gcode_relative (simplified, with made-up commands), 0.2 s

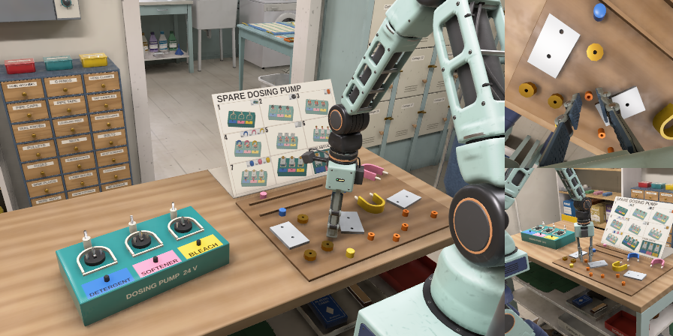R 443 -77 36, 0 0 -100, 77 -64 0, 33. Base. Camera -208 512 635, 78 -43 -46, -47 -88 3

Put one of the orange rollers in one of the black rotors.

G91 G1 X0.4 Y0.4 Z-1.1
